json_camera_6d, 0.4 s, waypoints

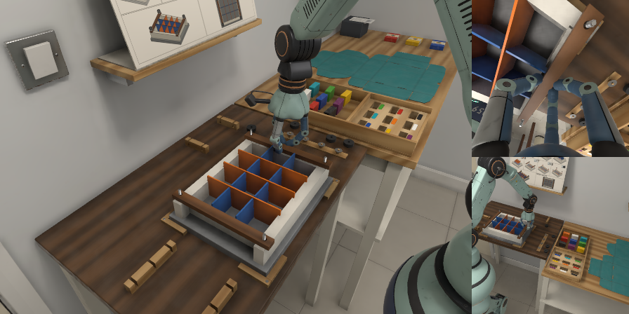R 120 -32 817, -3 82 57, 57 -45 68, 16, tips 0 -22 146, 8 10 142, -7 10 142. Base. Camera 554, -2 -79 -61
{"arm": {"position": [0.120, -0.032, 0.817], "rotation": [-0.820, -0.347, 0.455, 0.571, -0.455, 0.683], "gripper": 0.016, "thumb": [0.000, -0.022, 0.146], "index": [0.008, 0.010, 0.142], "middle": [-0.007, 0.010, 0.142]}, "base": [0.000, 0.000, 0.000]}

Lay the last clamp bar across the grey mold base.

{"arm": {"position": [0.120, -0.031, 0.817], "rotation": [-0.820, -0.347, 0.455, 0.571, -0.456, 0.683], "gripper": 0.035, "thumb": [0.000, -0.031, 0.146], "index": [0.021, 0.015, 0.145], "middle": [-0.021, 0.015, 0.145]}, "base": [0.000, 0.000, 0.000]}
